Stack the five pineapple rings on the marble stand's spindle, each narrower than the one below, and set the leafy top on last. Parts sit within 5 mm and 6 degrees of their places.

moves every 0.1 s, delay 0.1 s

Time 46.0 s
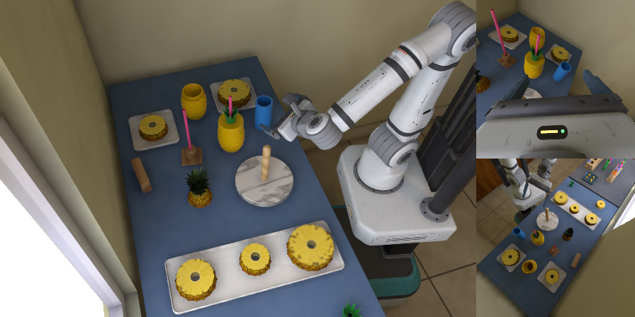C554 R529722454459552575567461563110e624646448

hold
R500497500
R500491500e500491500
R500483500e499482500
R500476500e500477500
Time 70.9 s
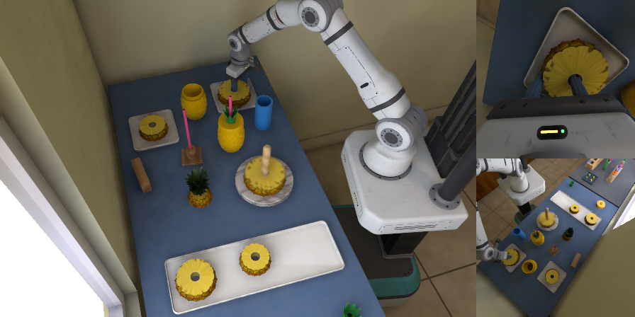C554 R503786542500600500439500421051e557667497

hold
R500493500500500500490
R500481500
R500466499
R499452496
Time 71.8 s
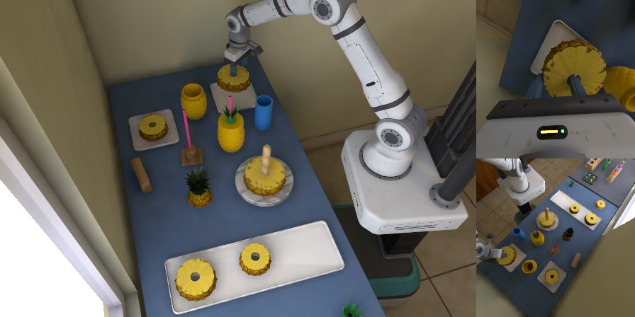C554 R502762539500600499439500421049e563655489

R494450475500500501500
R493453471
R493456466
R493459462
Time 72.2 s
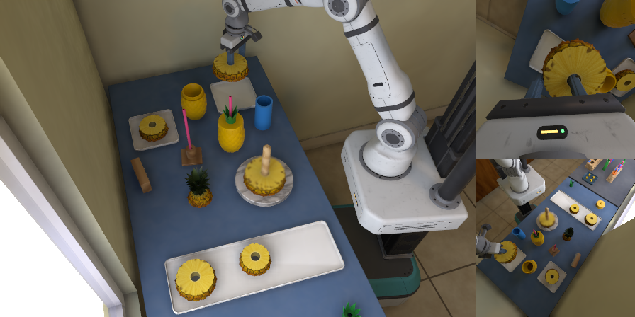C554 R500741529500600500439500421049e569646479

R493464458
R492469454
R492474452
R492478449
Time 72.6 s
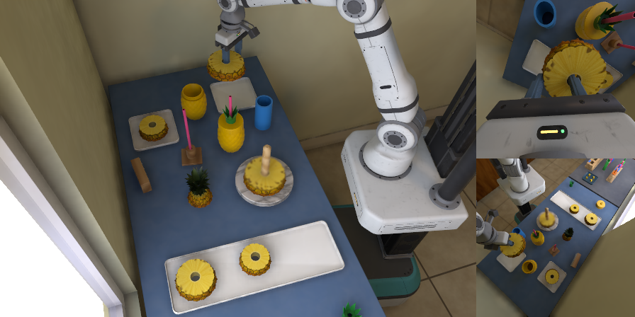C554 R496726512500600500439500421049e574640469

R492483448
R493488446
R493492445
R493495445
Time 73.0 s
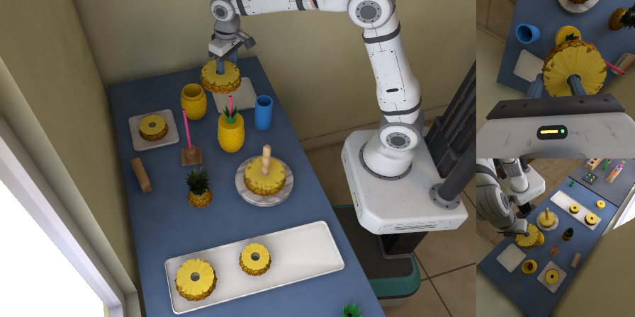C554 R493719490500600500439500421049e577636459

R493498445
R494502445
R494505445
R494507446
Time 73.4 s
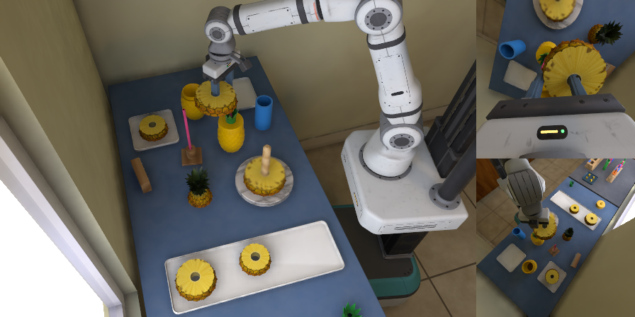C554 R490718466500600500439500421049e578634451

R494510446
R495513446
R495515447
R495516448
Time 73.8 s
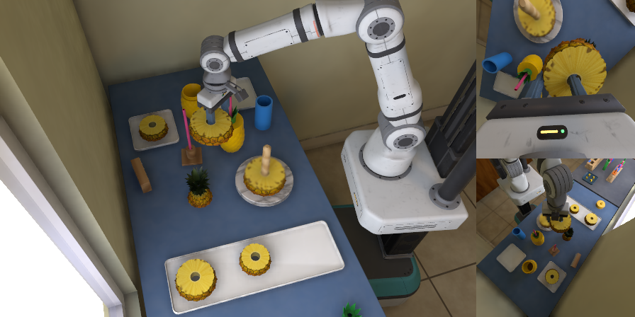C554 R488723443500600500439500421049e576635444

R495517448
R496520448
R496521449
R497523451
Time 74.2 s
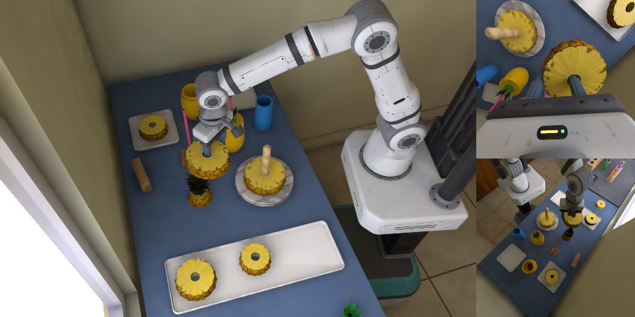C554 R485731421500600501439500421049e570638436

R497524452
R496526452
R496527452
R497529454
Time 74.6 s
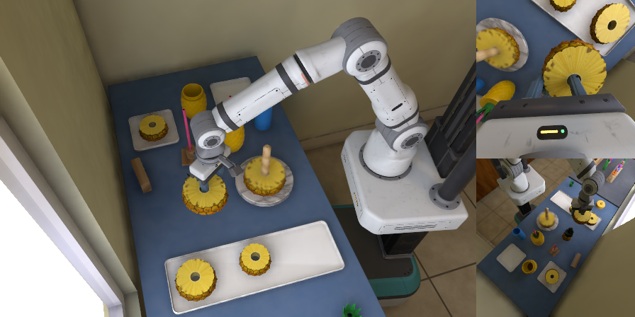C554 R484742401500600501439500421049e563644426

R497530455
R497533457
R498535459
R498537462
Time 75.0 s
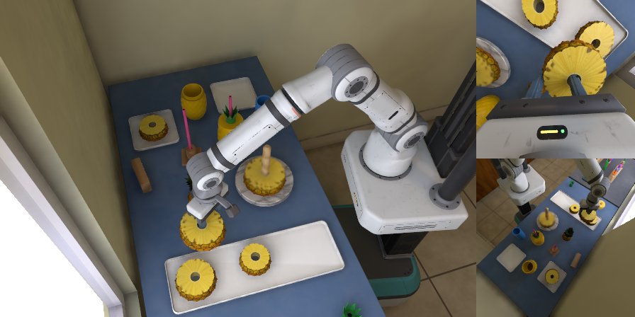C554 R482755381500600501439501421049e556652415

R499530472
R499515487
hold
hold
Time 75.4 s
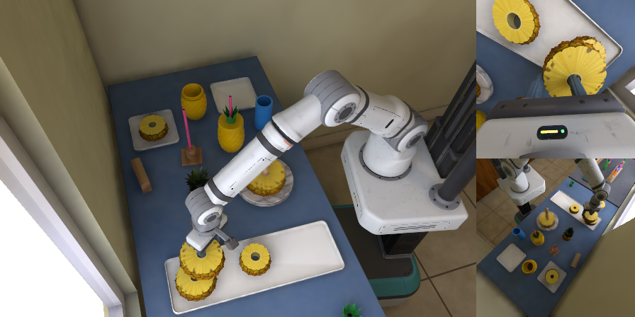C554 R482768369500600501439501421049e551661408

R501499500499500500500
R500499500
hold
R500501499
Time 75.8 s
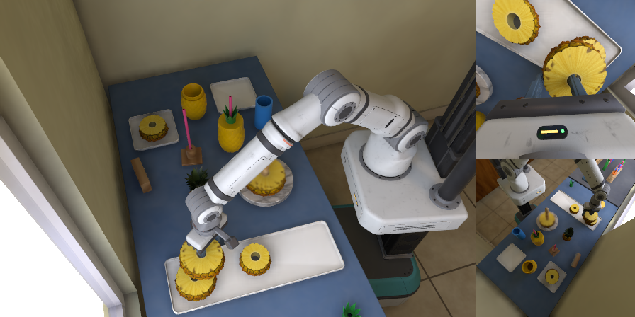C554 R482767370500600500439500421049e551661408

R501508496
R501513495
R500514496
R500512498
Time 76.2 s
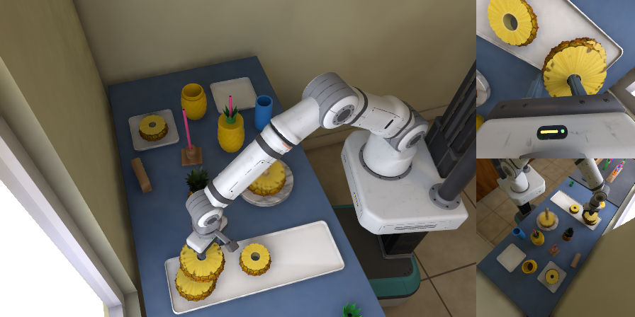C554 R482771368500600500439500421049e550662407

R500510499
R501510500
R501509500
R500506500500500500510
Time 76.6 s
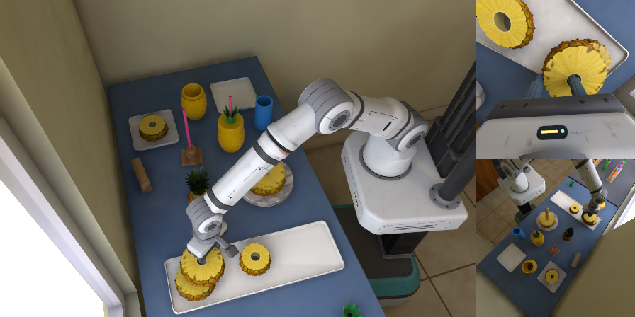C554 R482776368500600500439500421049e548665405

R500502500
hold
hold
R500495500
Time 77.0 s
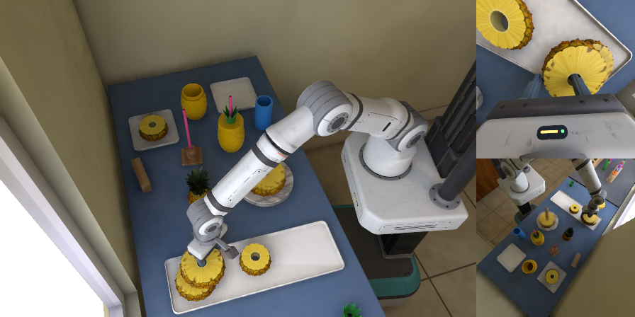C554 R482778368500600500439500421059e548666405

R500484500
R500480500497500502500
R499486501493499503500
R499495502488498505531
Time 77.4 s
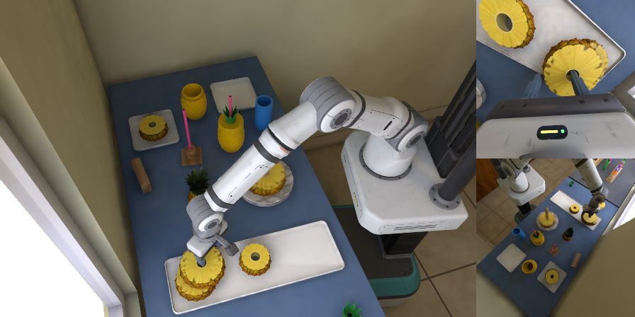C554 R482773368499600498439498421059e550663406

R499499503484498506500
R500499504482499507500
R500499504482499508500
R501500504482499509500
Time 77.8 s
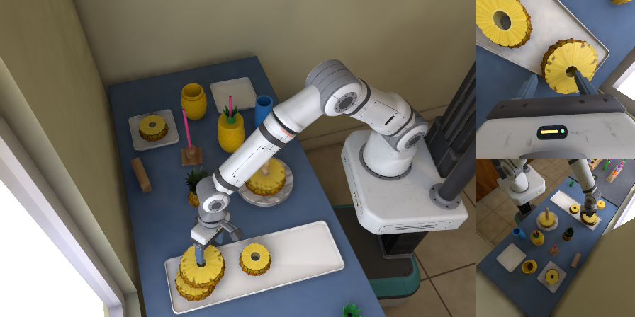C554 R481771369491597477442476422079e552657413

R502500504483500509500
R502499504483501509500
R503499503484501509500
R502499503485501510500
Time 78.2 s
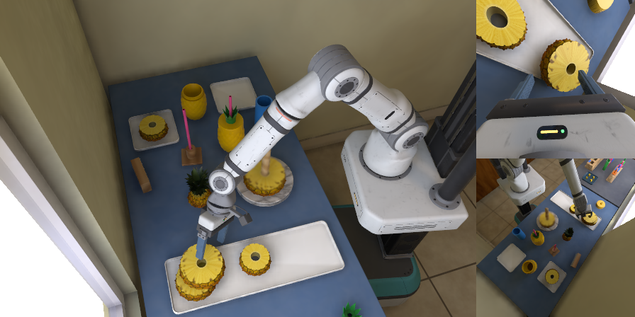C554 R482772370479586454447450432090e553653420

R503498503485502511500
R502498503484503512500
R503498503484503513500
R503498503485503514500
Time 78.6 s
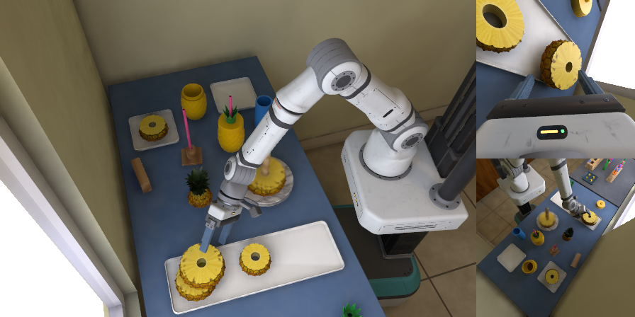C554 R484771372465570437454429447090e552653424

R503497503486503515500
R503497503487503515500
R504498503487503515500
R504498503488503514500
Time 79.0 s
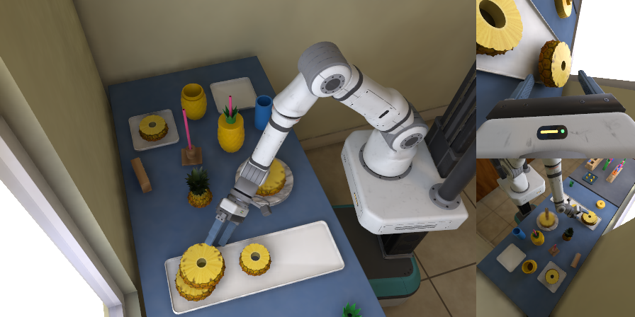C554 R485770373450547427469412465090e548657425

R502499501490503511500
R501500499493502508500
hold
hold
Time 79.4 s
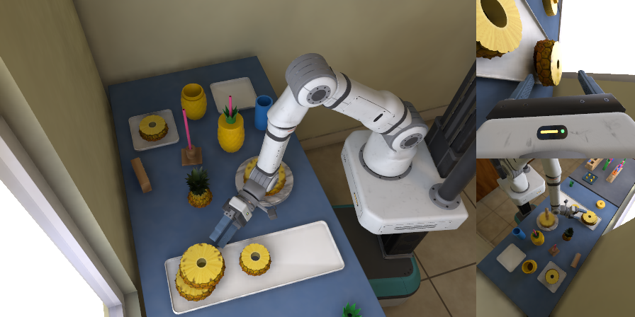C554 R486770374441527424483404479090e542664424

hold
hold
R495501493
R490502487
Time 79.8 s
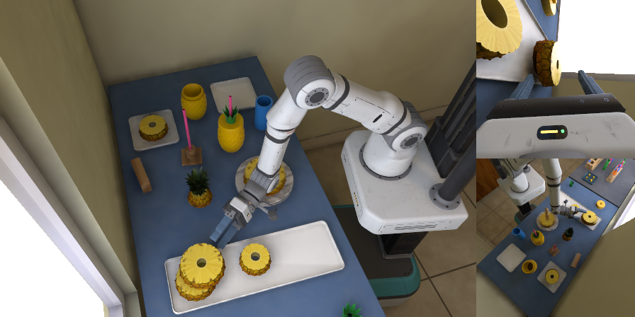C554 R486770374440526424484403480090e541665424

R488503484
R490504486
R491504487500499500500
R492503489
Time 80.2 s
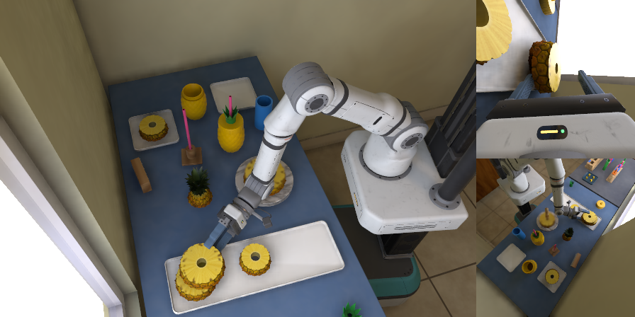C554 R482771368441526424484403480090e540667420

R495501494
R499500498
hold
R501500500500500500460
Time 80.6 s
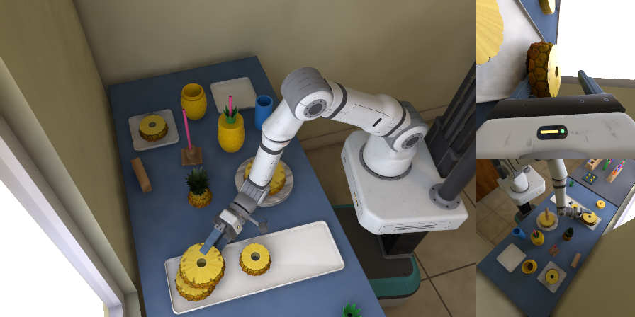C554 R479772365441526423484403479090e540668418

R501500500500500500460
R500500500500500500460
R500500500500500500460
R500499500500500500460
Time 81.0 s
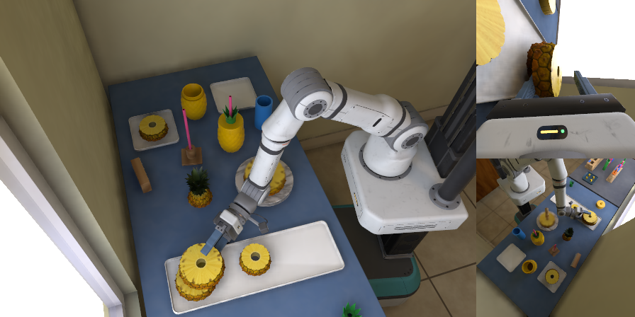C554 R479772365441526423484403479069e540669418

R500499500500500500461
hold
hold
hold
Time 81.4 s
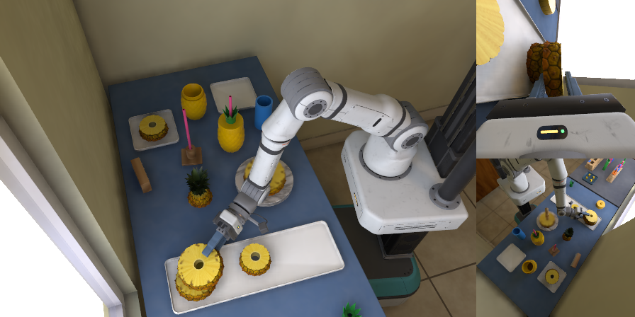C554 R479772365441526423484403480033e540669418

hold
R501499501500500500500
R501493501497500502500
R500483501495500504494
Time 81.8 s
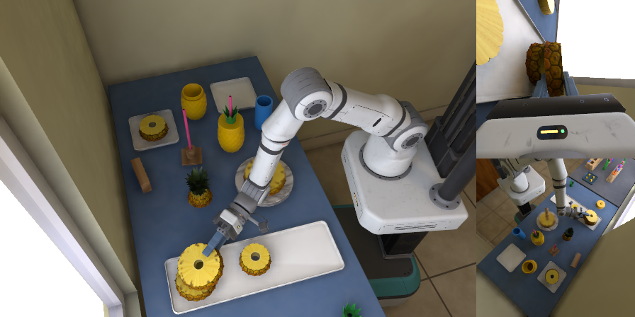C554 R479772365441524423485403481029e540669418

R499467502496500503500
R498452504
R498444510498500502500
R497444517497499502500
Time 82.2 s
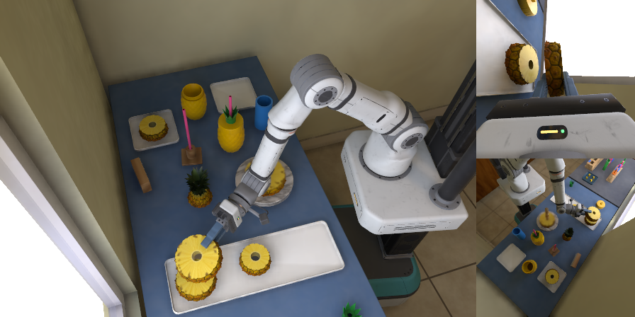C554 R479757366440520422488402485028e545661421

R497447525497499502500
R499450531497499502500
R502455538497498502500
R505462543497498502500
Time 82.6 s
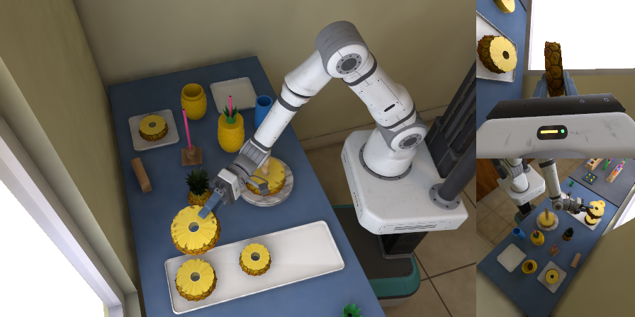C554 R478735377441516421490401488028e557647431

R510469548497499502500
R515475550497499503500
R520481551497498503500
R524487550497498502500
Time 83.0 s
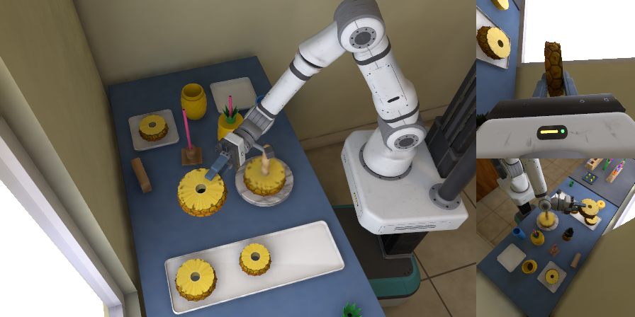C554 R484723398443511419493401491028e567640443

R529493549497498502500
R533496547497498502500
R536500545497498502500
R539503543497498502500
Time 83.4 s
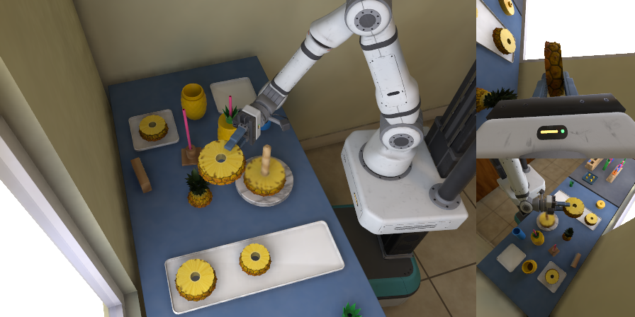C554 R496721418445507417496400494028e573637454

R541507540497498502500
R543510538497498502500
R544515534497498502500
R542518530497498502500
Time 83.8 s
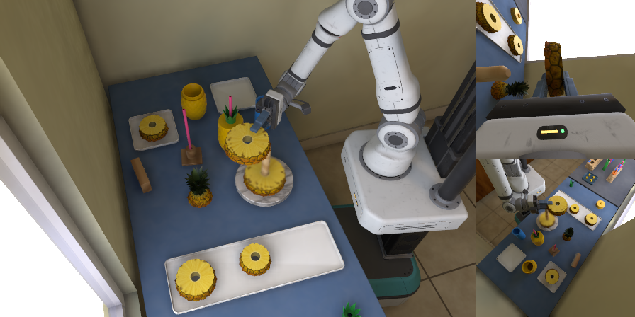C554 R514724434448503415498400497028e577637465

R532521521
R520520512498499501500
R509513504
R503505501
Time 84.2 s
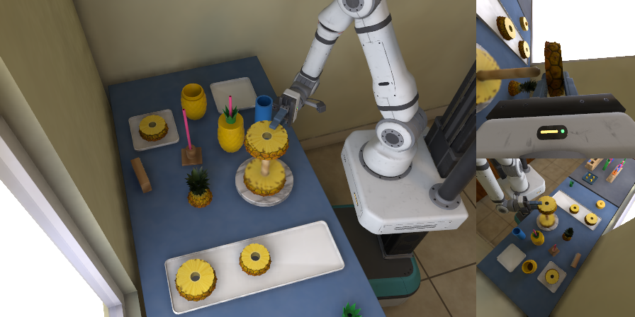C554 R526732442449500414500400500028e575642477

hold
hold
R500501500
R501507501
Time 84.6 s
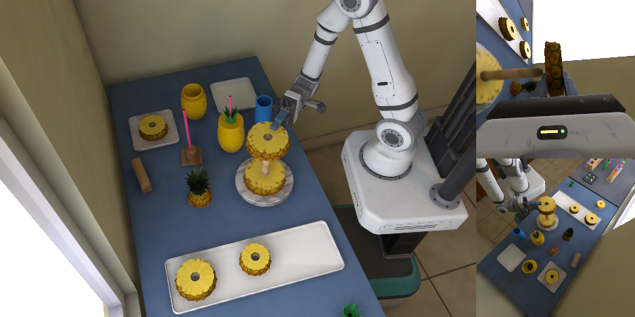C554 R526732442449500414500400500028e574643478

R501513502
R500517502
R500520500
R501526499
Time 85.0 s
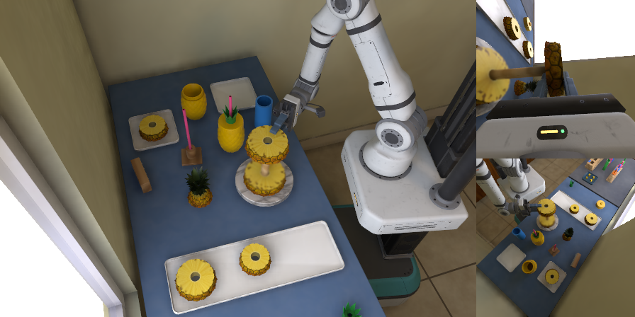C554 R526738443449500414500400500028e570646482

R501532500
R500537500
R500538500
R500534500
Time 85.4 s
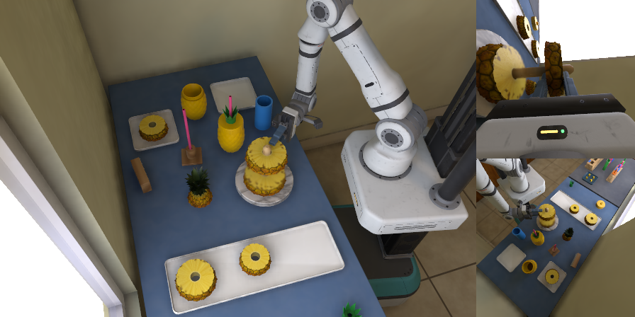C554 R527753443449500414500400500028e560658490

R500528500
R501521500
R501515499
R500507500
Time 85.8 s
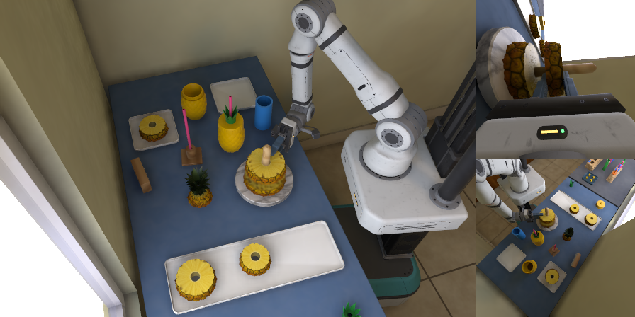C554 R527764443449500414500400500028e553671497

hold
hold
R501499500
R501500500500500500518
R501501501
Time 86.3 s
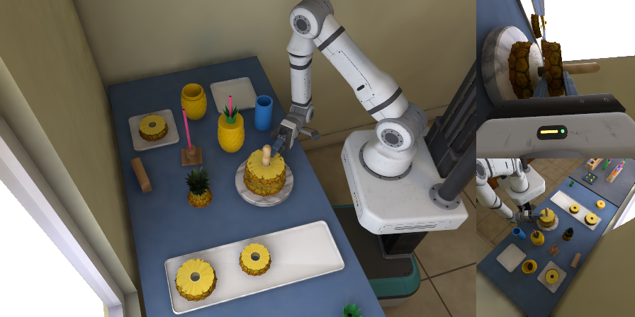C554 R527765443449500414500400500028e552673497

R501501502501500499500
R502502503503500498500
R503502505
R508502512502499499500
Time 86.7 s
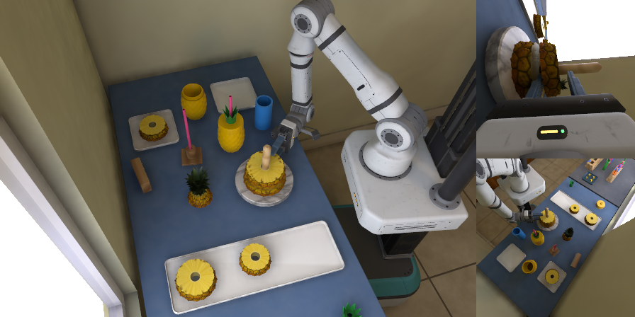C554 R527766443449503414498400497046e552672497

R512500521
R514497528500501499500
R509492524500502497500
R495479518500503492500
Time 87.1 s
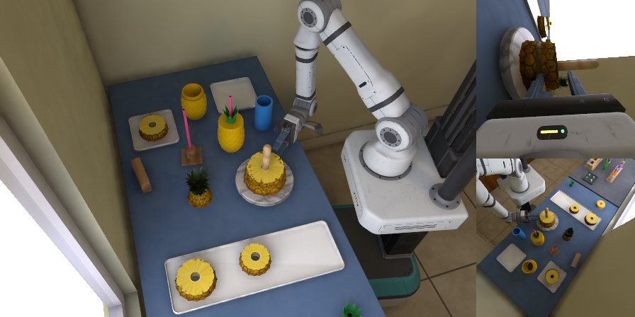C554 R531766450449505414496400496047e558671503

R481467512500504487500
R469462501500506484500
R463463494500507483540
R460466486500507483540
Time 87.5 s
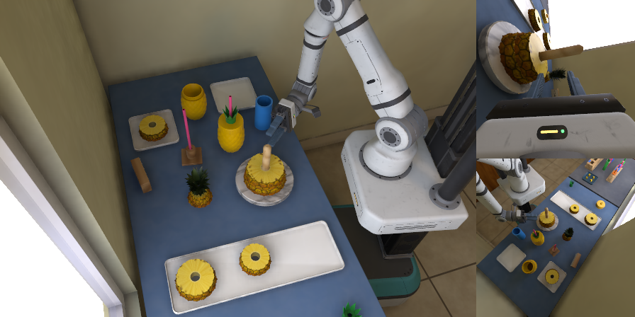C554 R524755455446514417479402497046e567655493

R459469481500507483540
R459474475499507483540
R460479470499507483540
R462485464500507483540
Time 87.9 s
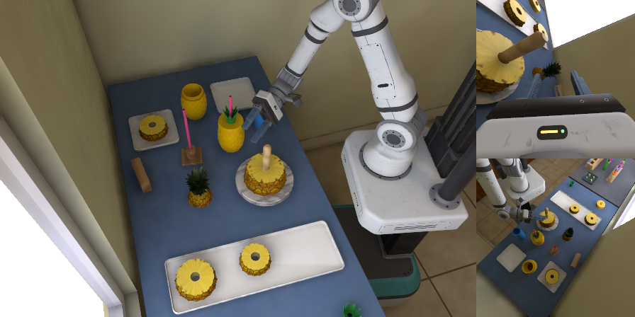C554 R507742447444528422455411500065e573641473

R464491460500507483536
R467497457500507483500
R469503455500508483500
R473508453500508483500
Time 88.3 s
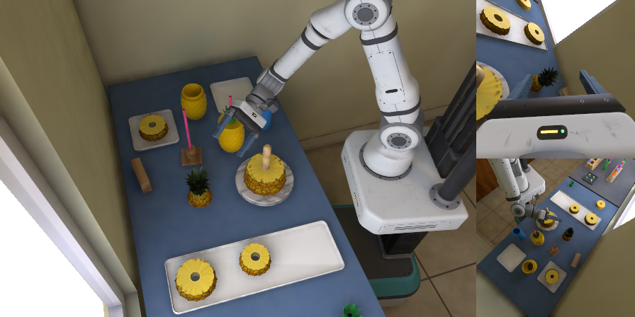C554 R492738431445542428435425506101e574637458

R477512451500507483500
R480517451500507483500
R483521451501507483500
R486524451501507483500
